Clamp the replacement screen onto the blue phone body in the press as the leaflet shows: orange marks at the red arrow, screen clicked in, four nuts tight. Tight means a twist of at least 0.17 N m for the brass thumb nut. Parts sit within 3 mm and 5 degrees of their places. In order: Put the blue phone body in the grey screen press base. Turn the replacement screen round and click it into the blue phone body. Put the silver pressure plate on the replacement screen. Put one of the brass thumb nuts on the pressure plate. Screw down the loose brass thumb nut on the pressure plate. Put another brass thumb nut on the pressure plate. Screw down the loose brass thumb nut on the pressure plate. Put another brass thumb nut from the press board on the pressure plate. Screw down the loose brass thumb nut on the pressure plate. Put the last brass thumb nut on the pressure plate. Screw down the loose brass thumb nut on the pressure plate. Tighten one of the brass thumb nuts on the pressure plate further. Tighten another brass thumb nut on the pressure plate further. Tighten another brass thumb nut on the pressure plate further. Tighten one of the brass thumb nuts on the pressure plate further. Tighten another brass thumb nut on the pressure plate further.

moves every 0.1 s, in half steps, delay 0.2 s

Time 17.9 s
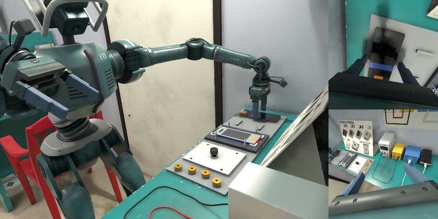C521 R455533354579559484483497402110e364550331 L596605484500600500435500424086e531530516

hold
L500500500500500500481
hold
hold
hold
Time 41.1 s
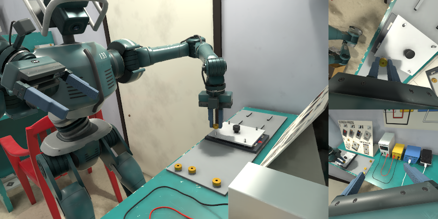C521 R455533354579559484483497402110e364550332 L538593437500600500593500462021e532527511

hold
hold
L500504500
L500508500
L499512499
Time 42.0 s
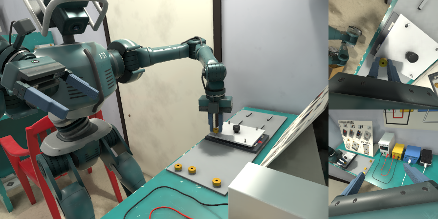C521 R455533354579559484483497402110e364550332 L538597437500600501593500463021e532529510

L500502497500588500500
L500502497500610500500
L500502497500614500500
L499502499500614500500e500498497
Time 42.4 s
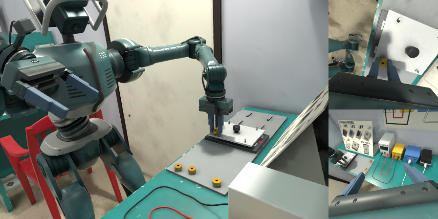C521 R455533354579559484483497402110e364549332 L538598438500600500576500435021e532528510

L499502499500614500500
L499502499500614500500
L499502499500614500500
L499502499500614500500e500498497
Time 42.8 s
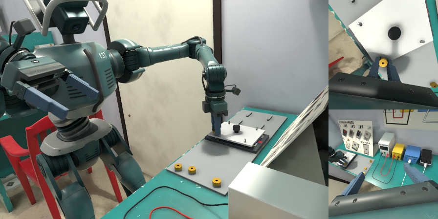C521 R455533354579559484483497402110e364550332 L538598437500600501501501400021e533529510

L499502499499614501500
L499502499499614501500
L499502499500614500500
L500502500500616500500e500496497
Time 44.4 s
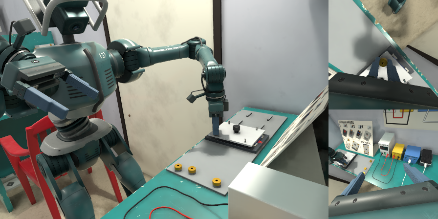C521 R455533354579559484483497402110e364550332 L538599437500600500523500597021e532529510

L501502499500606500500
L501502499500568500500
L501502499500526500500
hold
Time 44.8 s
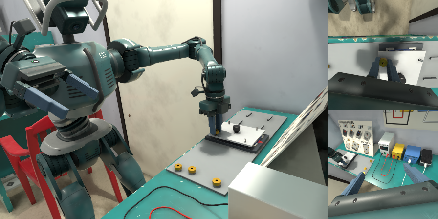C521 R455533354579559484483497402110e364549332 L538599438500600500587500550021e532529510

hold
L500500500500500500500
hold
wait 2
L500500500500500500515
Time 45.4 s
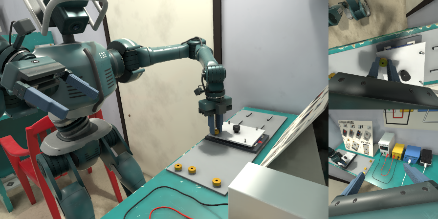C521 R455533354579559484483497402110e364549332 L538599438500600500592500539021e532529511

L500500500500500500509
hold
hold
L500500500500496500500
L501500499500458500500
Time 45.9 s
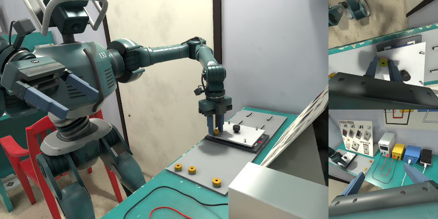C521 R455533354579559484483497402110e364549332 L538599438500600500592500539030e532529511

L501500499500410500500
L500502500500386500500
L500502500500380500500e500498497
L500500500500378500500
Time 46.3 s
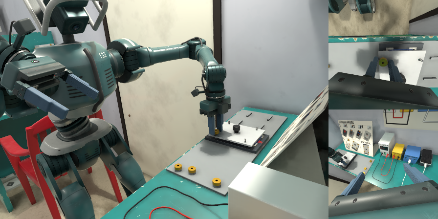C521 R455533354579559484483497402110e364549332 L538599437500600500575500566030e532530511

L500498500500378500500
L500500500500380500500
L500500500500380500500e500498497
L500500500500378500500
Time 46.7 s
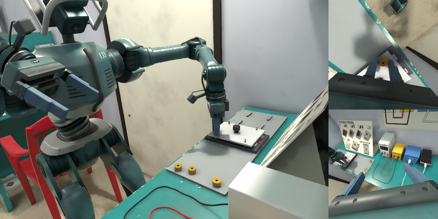C521 R455533354579559484483497402110e364549332 L538599437500600500496500600030e532530511

L500500500500378500500
L500502500500378500500
L500500500500380500500e500496497
L500498500500380500500
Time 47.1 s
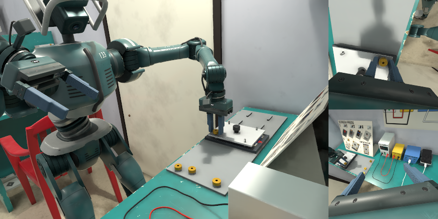C521 R455533354579559484483497402110e364549332 L538599437500600500419500559030e533530510

L500498500500378500500
L500502500500378500500
L501500499500380500500e500500500
L500500500500380500500
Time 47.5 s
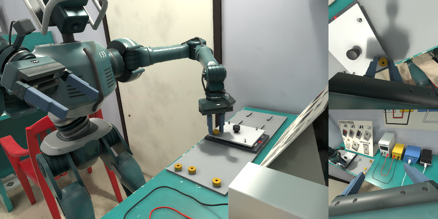C521 R455533354579559484483497402110e363549332 L538599437500600500404500474030e533530511

L500500500500378500500
L500500500500378500500e499496499
L500500500500380500500
L499498499500380500500
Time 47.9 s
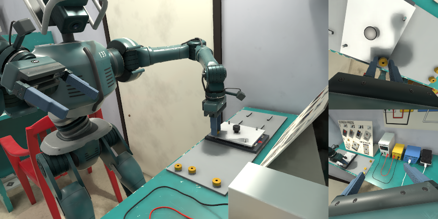C521 R455533354579559484483497402110e363549332 L538599437500600500460500408030e532530511

L500500500500378500500
L500502500501378501500
L500500500501382501500e500496500
L500500500500410500500
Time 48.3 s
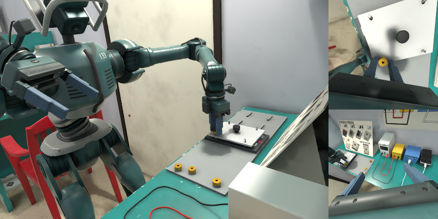C521 R455533354579559484483497402110e364550332 L538599437500600500547499412030e532530511

L500500500500444500486
L500500500500474500500
hold
hold
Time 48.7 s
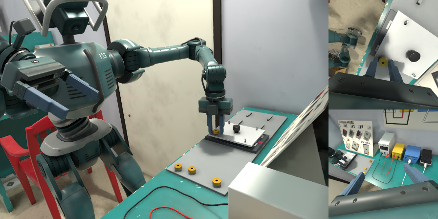C521 R455533354579559484483497402110e364550332 L538599437500600500592500460027e532530511

L500500500500504500500
L500500500500538500492
L500500500500582500500
L500500500500608500500
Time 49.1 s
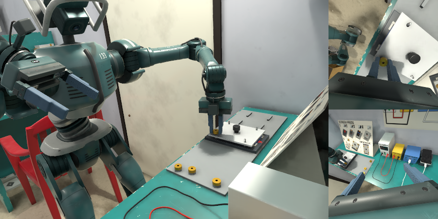C521 R455533354579559484483497402110e364550332 L538599437500600500593500462022e532530511

L500500500500614500500e500492500
L500500500500614500500
L500500500500614500500
L500500500499614499500
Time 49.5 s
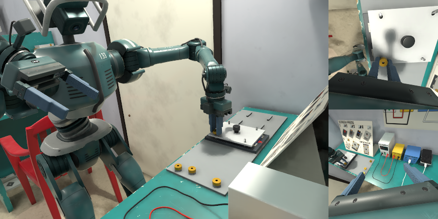C521 R455533354579559484483497402110e364550332 L538599437500600500546500411022e532530511

L500500500499614499500
L501500499500614500500e500496500
L501500499500614500500
L501500499500614500500
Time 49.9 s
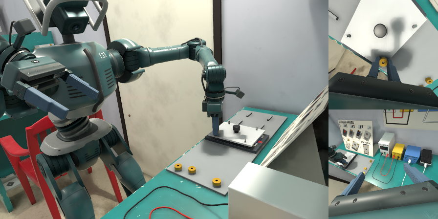C521 R455533354579559484483497402110e364549332 L538599437500600500464500407022e532530511

L500500500500614500500
L500500500500614500500e500496497
L500500500500614500500
L501500499500614500500
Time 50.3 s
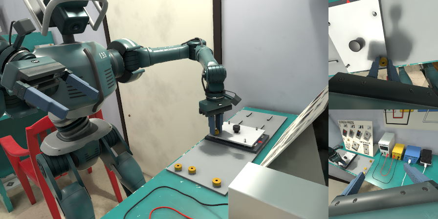C521 R455533354579559484483497402110e364549332 L538599437500600500406500465021e533530510

L500500500500616500500
L500500500499616501500
L500500500500614500500e500494497
L500500500500614500500
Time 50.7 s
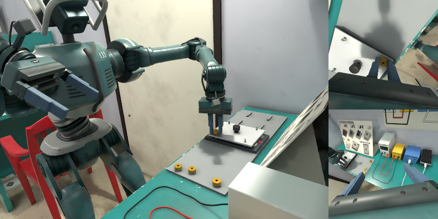C521 R455533354579559484483497402110e364549332 L538599437501600500412500547021e533530510

L500500500500614500500
L500500500500614500500
L500500500500614500500
Re501500499 L500500500500614500500e500496500
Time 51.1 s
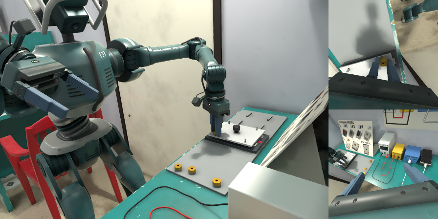C521 R455533354579559484483497402110e363549332 L538599437501600500477500597021e533530510

L500500500500614500500
L500500500500614500500
L500500500500612500500
L500500500500576500500
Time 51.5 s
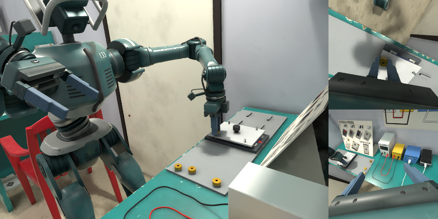C521 R455533354579559484483497402110e363549332 L538599437500600500557500582021e533529510

L500500500500532500500
hold
hold
L500500500500500500515
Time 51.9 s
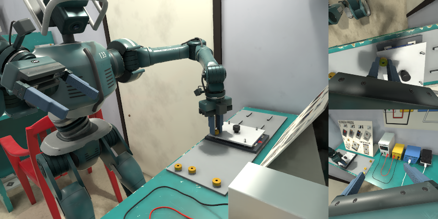C521 R455533354579559484483497402110e363549332 L538599437500600500592500539021e532530511

L500500500500500500509
hold
hold
L500500500500496500500
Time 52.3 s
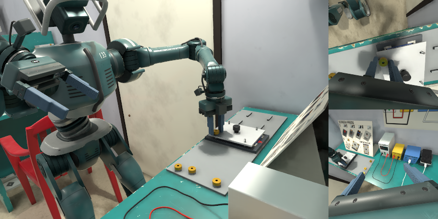C521 R455533354579559484483497402110e363549332 L538599437500600500592500539030e532530511

L500500500500460500500e500494497
L500500500500412500500
L500500500500386500500
L500500500500380500500
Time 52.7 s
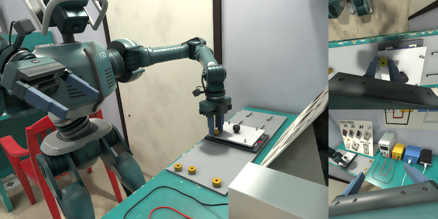C521 R455533354579559484483497402110e363549332 L538599437500600500582500557030e533530510

L500500500500378500500e500496497
L500500500500378500500
L500500500500380500500
L500500500500380500500
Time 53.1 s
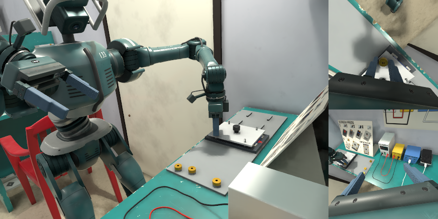C521 R455533354579559484483497402110e363549332 L538599437501600500507500600030e533530510

L500500500500378500500e500498497
L500500500500378500500
L500498500500378500500
L500500500500380500500
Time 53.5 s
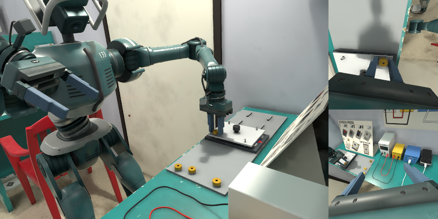C521 R455533354579559484483497402110e363549332 L538599437500600501427500568030e533530510

L500500500499380499500e498498504
L500500500499378499500
L500500500500378500500
L500500500500380500500
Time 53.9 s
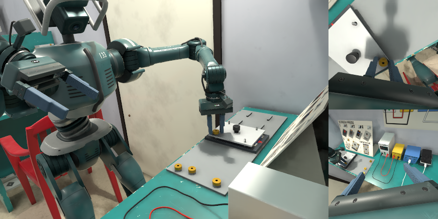C521 R455533354579559484483497402110e363549332 L538599437501600500401501485030e533530510

L500500500500380500500e500496500
L500500500500378500500
L500500500500378500500
L500502500500380500500
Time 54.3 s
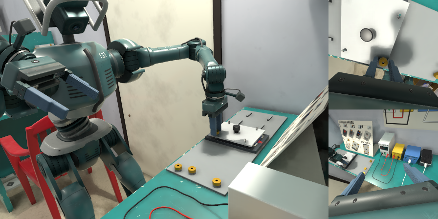C521 R455533354579559484483497402110e364549332 L538599437500600500450500413030e532530511

L500500500500380500500e500496497
L500500500500378500500
L500498500500378500500
L500500500500382500500
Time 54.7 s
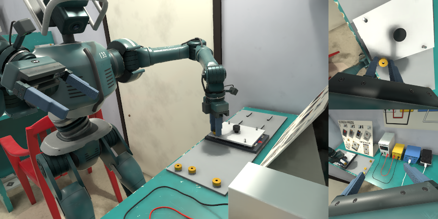C521 R455533354579559484483497402110e363549332 L538599437501600500536500407030e533530510

L500500500500410500500
L500500500500444500486
L500500500500474500500
hold
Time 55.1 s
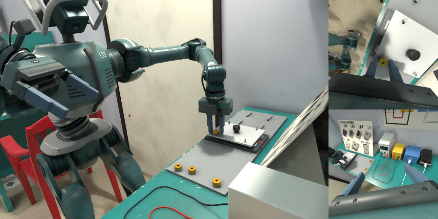C521 R455533354579559484483497402110e363549332 L538599437501600500590500456030e533531511

hold
L500500500500504500491
L500500500500538500500e500494500
Re504504499 L500500500500582500500
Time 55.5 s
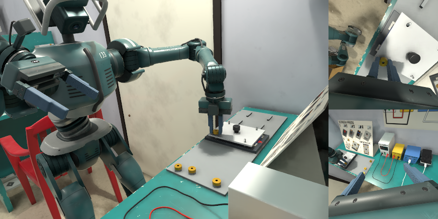C521 R455533354579559484483497402110e363549332 L538599437501600500593500462022e533531511

L500500500500608500500e500498500
L500500500500614500500
L500500500500614500500
L500500500500614500500e500498497
